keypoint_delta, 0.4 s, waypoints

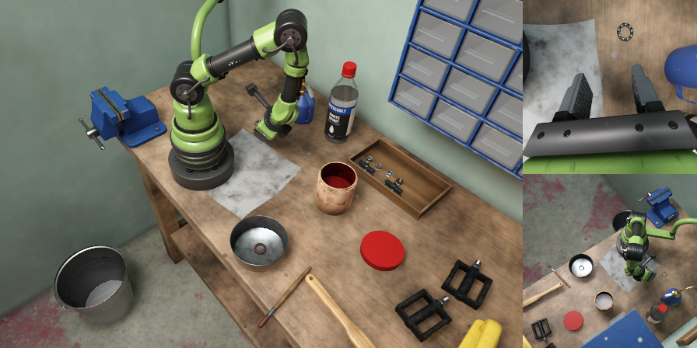R 16 727 830, -23 78 58, 62 -34 71, 52. Camera 795, 0 74 67, 100 0 0

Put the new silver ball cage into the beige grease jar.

R484506538484457556526487510
